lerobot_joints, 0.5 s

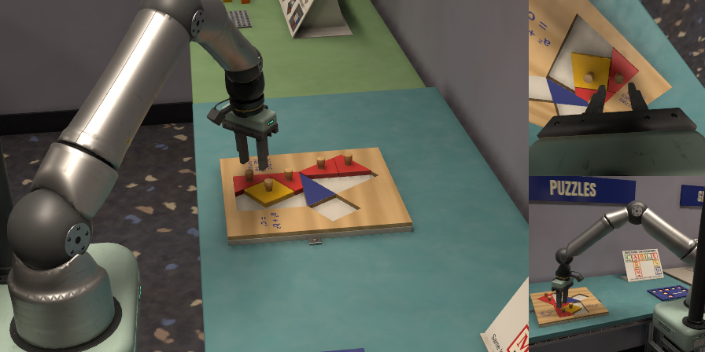R joints -51 49 13 81 -16 47 24, 365 539 58, 6 6 -100, -72 70 0, 40. Torso joints 520. Base. Camera 264 -1077 913, 7 87 -48, 99 -9 -3
{"j1.pos": -50.9, "j2.pos": 49.4, "j3.pos": 13.4, "j4.pos": 81.0, "j5.pos": -15.5, "j6.pos": 46.8, "j7.pos": 23.9, "grip.pos": 37, "t1.pos": 519.6, "forward.pos": 0.0, "left.pos": 0.0, "turn_left.pos": 0.0}

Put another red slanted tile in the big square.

{"j1.pos": -45.8, "j2.pos": 57.2, "j3.pos": 13.6, "j4.pos": 63.7, "j5.pos": -15.7, "j6.pos": 51.6, "j7.pos": 15.6, "grip.pos": 37, "t1.pos": 519.6, "forward.pos": 0.0, "left.pos": -0.1, "turn_left.pos": 0.0}
